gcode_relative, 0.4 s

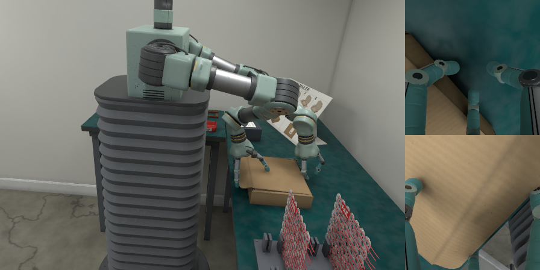R 376 -9 48, 33 -1 -95, -95 1 -33, 142, tips 0 -82 146, 70 44 146, -71 44 146. L 637 33 43, 26 -1 -97, 97 -2 26, 45, tips 0 31 147, 27 -14 147, -27 -14 146. Base. Camera 193 -1054 661, -1 91 -41, 100 4 7

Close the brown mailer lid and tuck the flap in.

T1 G91 G1 X7.8 Y-0.1 Z21.9 A0.0 B0.0 C0.0 S135.0
T1 M100 (thumb) 0.0 -1.0 0.0
T1 M100 (index) 0.5 -2.6 0.5
T1 M100 (middle) -0.2 -1.1 0.7
T2 G91 G1 X-0.4 Y-0.1 Z0.0 A0.0 B0.0 C0.0 S46.3
T2 M100 (index) 0.0 -1.2 -0.1
T2 M100 (middle) 0.1 -1.0 0.8
